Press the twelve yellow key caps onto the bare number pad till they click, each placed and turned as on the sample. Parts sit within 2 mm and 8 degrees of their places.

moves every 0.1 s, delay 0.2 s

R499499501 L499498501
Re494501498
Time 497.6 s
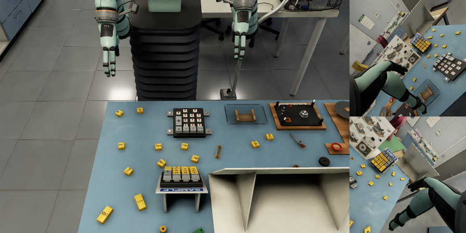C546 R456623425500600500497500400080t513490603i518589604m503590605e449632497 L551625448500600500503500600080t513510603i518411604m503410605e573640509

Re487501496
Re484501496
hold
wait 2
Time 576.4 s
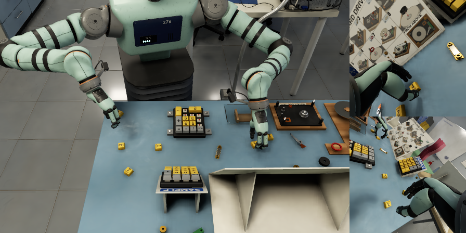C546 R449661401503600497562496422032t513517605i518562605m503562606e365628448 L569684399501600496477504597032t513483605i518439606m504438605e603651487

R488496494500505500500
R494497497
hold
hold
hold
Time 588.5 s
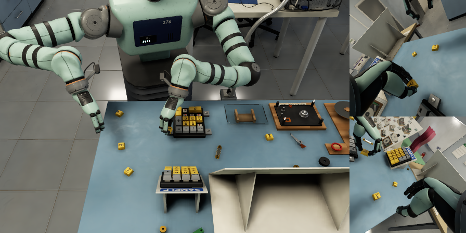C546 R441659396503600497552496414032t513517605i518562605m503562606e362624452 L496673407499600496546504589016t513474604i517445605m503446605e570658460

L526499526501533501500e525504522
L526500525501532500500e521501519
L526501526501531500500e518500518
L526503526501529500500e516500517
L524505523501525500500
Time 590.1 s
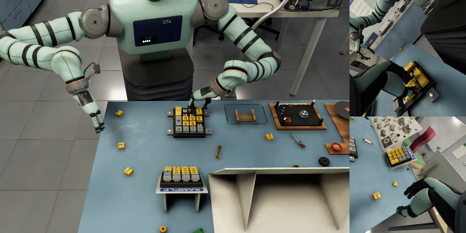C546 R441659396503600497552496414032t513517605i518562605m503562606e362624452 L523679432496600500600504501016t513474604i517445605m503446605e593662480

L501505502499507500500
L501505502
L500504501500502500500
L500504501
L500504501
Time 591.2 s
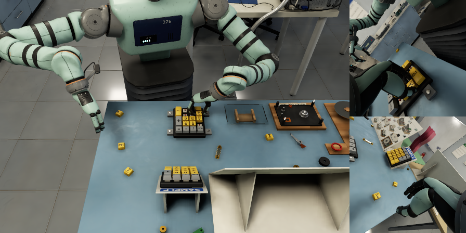C546 R441659396503600497552496414032t513517605i518562605m503562606e362624452 L523683432496600500600504493016t513475604i517446605m503446605e592664481

L500498501t500499500i500500501m500501500
Lt500501500i500499500m500499500
L501498501t500501500i500498500m500498500
L501497501t500502500i500498500m500497500
L500495501t500503500i500497500m500497500
L500491501t500506500i500494500m500495500
L500488501500499500500i500496500
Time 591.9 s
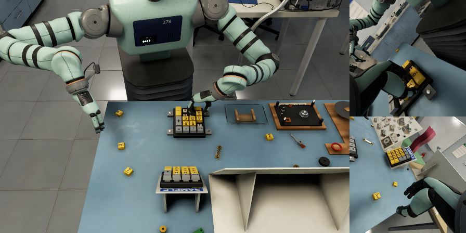C546 R441659396503600497552496414032t513517605i518562605m503562606e362624452 L523682432496600500600504494020t513477604i517443605m503444605e592663480

L500487501500495500500m500497500
L500487501500491500500e503499502
L501485502500487500500
L501483502500485501500
L500481501500485501500
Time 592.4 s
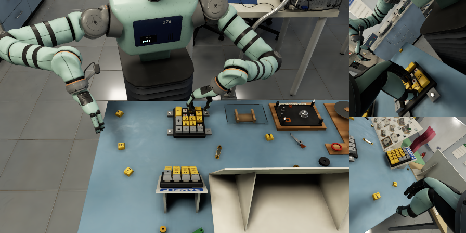C546 R441659396503600497552496414032t513517605i518562605m503562606e362624452 L523677432496600500600504501031t513482604i517439605m503439605e593661480

L500480501500485500500
L500482501500485500500
L500485501500487500500
L500489501500492500500
L501493501499496500500
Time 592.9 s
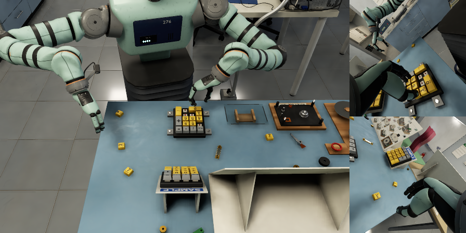C546 R441659396503600497552496414032t513517605i518562605m503562606e362624452 L523667432496600499595504530031t513483604i517439605m503439605e597655481

hold
L500498501
hold
hold
B500499500
B498493500
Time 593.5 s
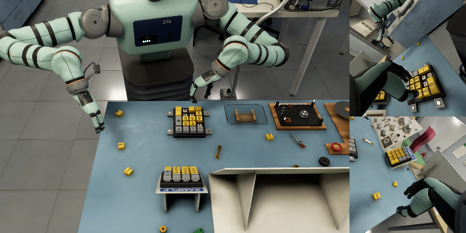C546 R441659396503600497552496414032t513517605i518562605m503562606e362624452 L523664432496600498593504538031t513483604i517439605m503439605e599652481

B496482500
B493470500
B491459500
B489450500
B487445500
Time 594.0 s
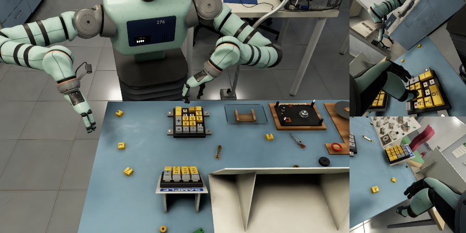C546 R432659396502600497552496414032t513517605i518562605m503562606e354623452 L514665432496600498593505538031t513483604i517439605m503439605e591652481

B486442500
B487441500
B487443501
B488449501
B490457500
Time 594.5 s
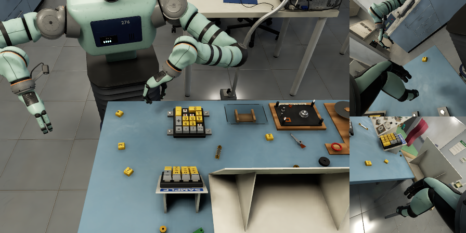C546 R398659396503600497552496415032t513517605i518562605m503562606e323624451 L481664432496600498593504538031t513483604i517439605m503439605e559652480

B493467499
B496479500
hold
hold
hold
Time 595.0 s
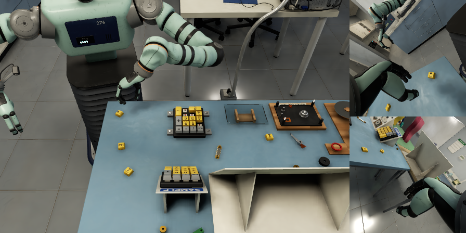C546 R379659395503600497552496415032t513517605i518562605m503562606e301624450 L461664431497600498593504538031t513483604i517439605m503439605e538653480

hold
L497498501500500500500
hold
hold
hold
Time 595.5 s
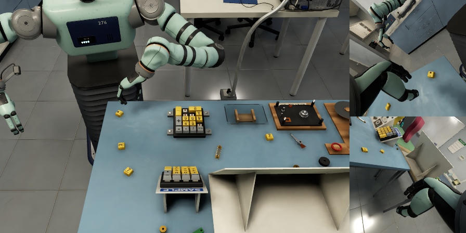C546 R380659395503600497552496415032t513517605i518562605m503562606e301624451 L462665431496600498592504538031t513483604i517439605m503439605e537653480

L496501503500506500500
L491504506500512500500
L487507507500519500500
L484510508500525500500
L483512508500529500500
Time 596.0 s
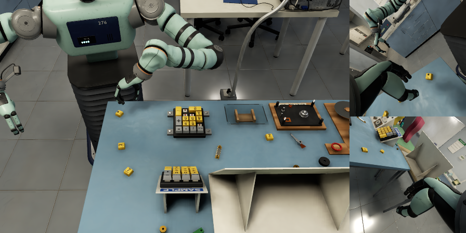C546 R380659395503600497552496415032t513517605i518562605m503562606e301624451 L460666433496600499597504525031t513483604i517439605m503439605e536654478

L484513508500531500500e479510483
L485515508500530500500
L486516508500528500500
L490515506500523500500
L494514504500518500500
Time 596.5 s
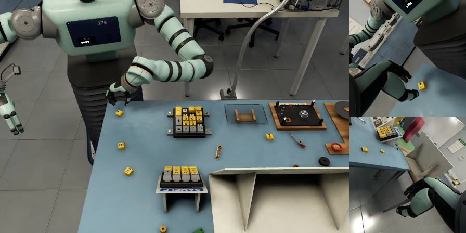C546 R380659395503600497552496415032t513517605i518562605m503562606e301624451 L451675437496600501595504470031t513483604i517439605m503439605e526658470

L497510503499511500500
L499506502499505500500
L501502501500502500500
hold
hold
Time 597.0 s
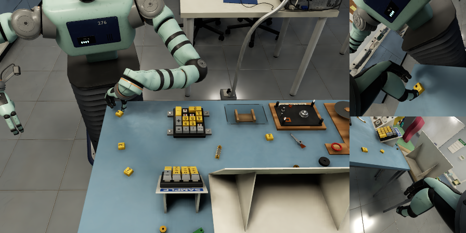C546 R380659395503600497552496415032t513517605i518562605m503562606e301624451 L448681438496600502585504447031t513483604i517439605m503439605e520660467

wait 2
L501504501
L501508501500501500500
L501507502
L501505502
L501506501
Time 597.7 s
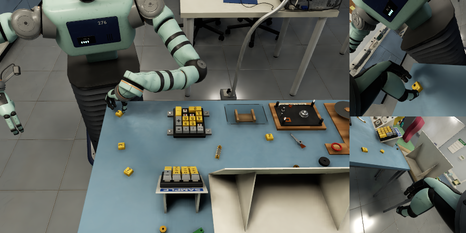C546 R380659395503600497552496415032t513517605i518562605m503562606e301624451 L448683438496600502584504447031t513483604i517439605m503439605e520661467

L500507501
L500505501
L501503501
hold
hold
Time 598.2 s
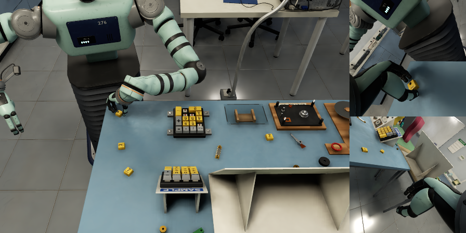C546 R380659395503600497552496415032t513517605i518562605m503562606e301624451 L448687438496600502584504447031t513483604i517439605m503439605e520664469

hold
Lt500494500i500505500m500505500
hold
Li500505500m500505500
Lt500495500i500506500m500505500
Lt500496500i500505500m500505500
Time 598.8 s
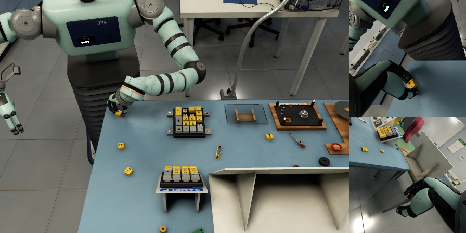C546 R380659395503600497552496415032t513517605i518562605m503562606e301624451 L448688438496600502584504447023t513478605i517443605m503443605e520664469

Lt500501500i500506500m500505500
Lt500497499i500502499m501501499
Lt501492498i500504499
Lt501486496i500505498m500501499
Lt501488497m500502499
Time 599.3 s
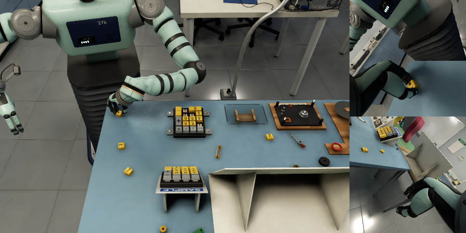C546 R380659395503600497552496415032t513517605i518562605m503562606e301624451 L448687438496600502584504447018t513478605i518447606m503447605e520664469

L500496501t501489497i500507498m500504499
L500491501
L501487501499497500500e501497498
L503484501499492500500e505497501
L507480502500486500500e512494506
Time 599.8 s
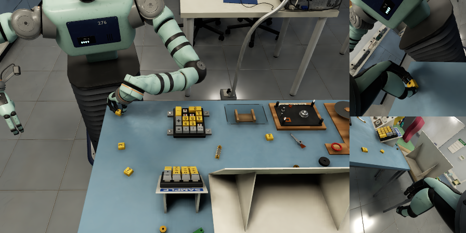C546 R380659395503600497552496415032t513517605i518562605m503562606e301624451 L448685438496600502585504447017t513475604i518446606m503446605e520663468

L514477502500479500500e519492512
L521479502500474500500e524493520
L527484502501471500500e527495527
L532489502500469500500e528496533
L533494502500469501500e527498536
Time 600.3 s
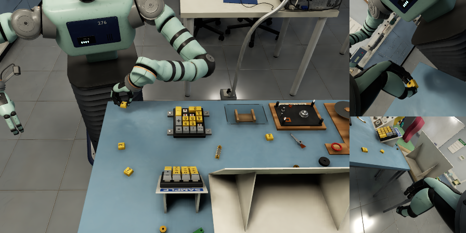C546 R380659395503600497552496415032t513517605i518562605m503562606e301624451 L456675438497600500598503482017t513475604i518446606m504446605e528660474

L534497502500468501500e524497537
L533498502500468500500e521496537
L533498502500469499500e517494536
L533499502500469500500e514493535
L533499502500469500500e513491534
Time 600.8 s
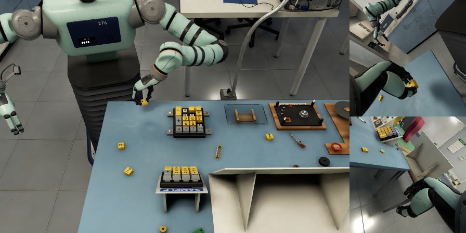C546 R380659395503600497552496415032t513517605i518562605m503562606e301624451 L474673438496600498590504543017t513475604i518446606m504446605e543657494

L533499502500468499500e511490531
L533499501500468499500e509489528
L533500501500469500500e507490525
L533501502500470500500e505491522
L532503502500471499500e504493519
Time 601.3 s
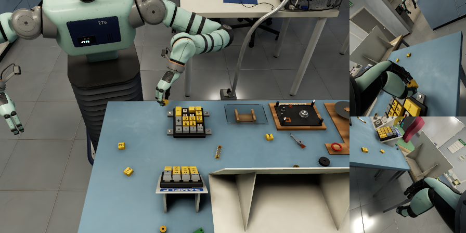C546 R380659395503600497552496415032t513517605i518562605m503562606e301624451 L493673438498600496549504587017t513475604i518446606m504446605e550652512

L529506502500475499500
L524509502500481499500
L516510501500486499500
L508508501500492500500
L503505501500496500500
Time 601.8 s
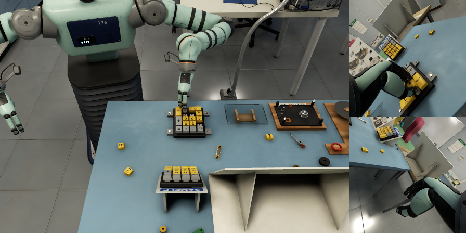C546 R380659395503600497552496415032t513517605i518562605m503562606e301624451 L509677439500600496505504600017t513475604i518446606m504446605e552648523

hold
L499499501500500499500t502490497i499508497
hold
hold
hold
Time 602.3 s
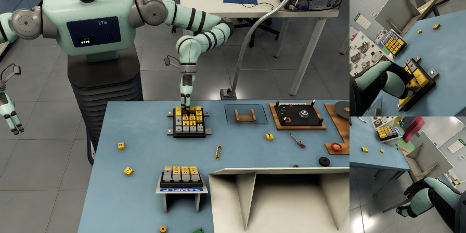C546 R380659395503600497552496415032t513517605i518562605m503562606e301624451 L510679438500600496499504600017t513476604i518447605m504446605e552650524

L500503500
L500506499
L500505500
L500504501
L500504501
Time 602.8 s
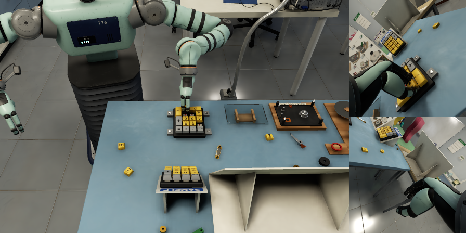C546 R380659395503600497552496415032t513517605i518562605m503562606e301624451 L510681438500600496499504600016t514476604i517447605m504446605e551651524

L500503501
L500502501
L500502501
hold
hold
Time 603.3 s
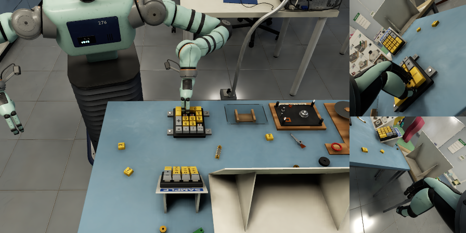C546 R380659395503600497552496415032t513517605i518562605m503562606e301624451 L510683438500600496499504600017t514476604i517447605m504446605e551653524

L500499501t501492498i500505499
L500498501t500497500i500502500m500501500
Lt500501500i500499500m500499500
L500498501t500501500i500499500m500498500
L500497501t500502500i500498500m500498500
L500495501t500502500i500498500m500497500
L499491501t500505500i500494500m500494500
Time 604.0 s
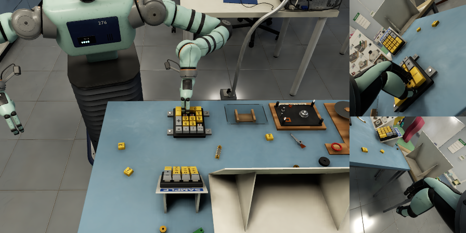C546 R380659395503600497552496415032t513517605i518562605m503562606e301624451 L510683438500600496499504600019t514478604i518445605m504445605e551652524

L500487501
L507483498500495500500m500496500e503491495
L516481495500488500500t499502500i500498500e503489493
L528484490500482500500
L539489485500476500500
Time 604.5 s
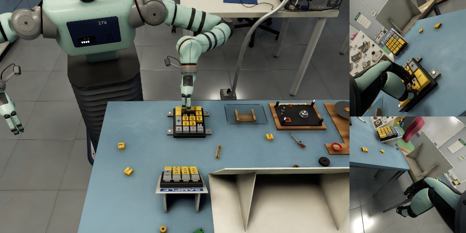C546 R380659395503600497552496415032t513517605i518562605m503562606e301624451 L511678437500600496496504600030t513482604i518439605m503439605e552649523

L545493483499472500500
L548496482499469500500
L549498481500467499500
L549499481500467499500e496505472
L549498481500467499500e495507470
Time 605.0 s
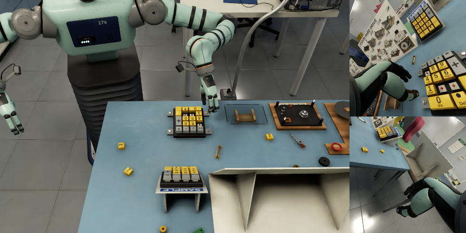C546 R380659395503600497552496415032t513517605i518562605m503562606e301624451 L533673429501600496451504587032t513483604i518439605m503439605e553643517

L548499482500467499500e493506467
L548499481499468498500
L549499481499468498500
L548503481500469499500
L545508482500472499500
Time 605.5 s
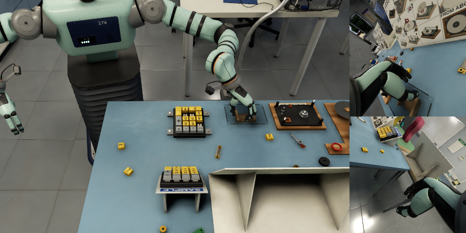C546 R380659395502600497552496415032t513517605i518562605m503562606e301624451 L560673417503600498409503542032t513483604i518439605m503439605e550645501

L535516486499477498500
L524521491499483498500
L513518496500489498500
L505513500500494498500
L501507501
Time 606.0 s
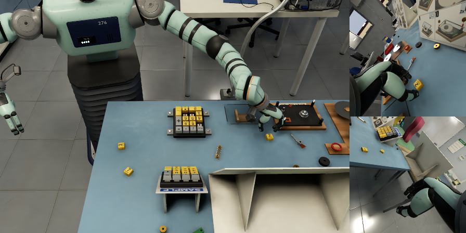C546 R380659395502600497552496415032t513517605i518562605m503562606e301624451 L582680408502600500400502495032t513483604i518439605m503438605e541645480

hold
hold
hold
hold
hold
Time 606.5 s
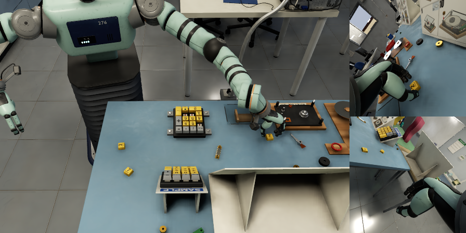C546 R380659395503600497552496415032t513517605i518562605m503562606e301624451 L583684407504600501401504489032t513483604i518439605m503438605e539646478

hold
L498498501
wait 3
L502500503
L503502504
L502504503
L500506502
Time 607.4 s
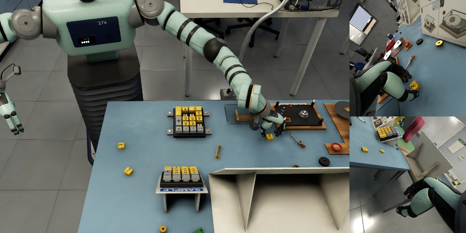C546 R380659395503600497552496415032t513517605i518562605m503562606e301624451 L584685408504600501401504489032t513483604i518439605m503438605e539646478

L499505501
L499502501
hold
L500499502
hold
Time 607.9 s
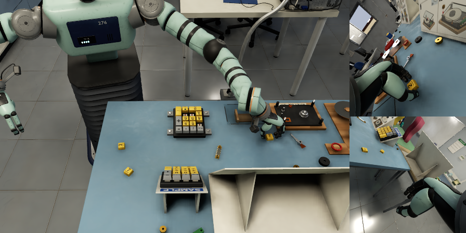C546 R380659395503600497552496415032t513517605i518562605m503562606e301624451 L584687408504600501401504489032t513483604i518439605m503438605e539647478

hold
Lt500497500i500503500m500503500
Lt500494500i500505500m500505500
Li500505500m500505500
Lt500495500i500506500m500505500
Lt500496500i500506500m500505500
Lt500496500i500506500m500505500
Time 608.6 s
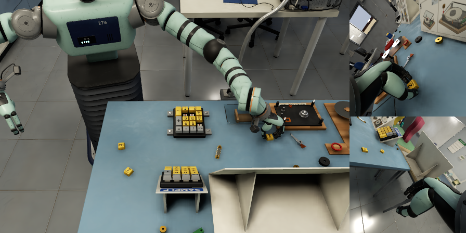C546 R380659395503600497552496415032t513517605i518562605m503562606e301624451 L584688408504600501401504489024t513479604i518443605m503443605e539647479

Lt500501500i500501500m500505500
Lt500496499i500503499m500501499
Lt501491498i500505498m500501499
Lt501487496i500507497m500501498
L499497501m500502499
